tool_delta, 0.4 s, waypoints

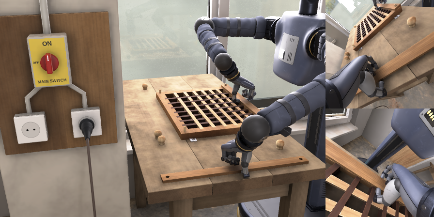R 343 565 1476, 1 100 -2, 98 0 21, 18, tips 16 24 107, 17 69 108, 6 45 63, -10 43 56, -22 42 51. L 225 591 956, -1 100 1, 22 1 -98, 25, tips 16 -19 106, 16 -75 108, 6 -43 74, -10 -40 66, -21 -39 60. Base. Camera 587, -1 37 93, 100 2 0

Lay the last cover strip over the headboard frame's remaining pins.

R500500500500501500508t499493501i499507500m500499501r500500501l500500500 L500500501500500500492t501496500i501508500m501500500r500500500l500500500 B500500499
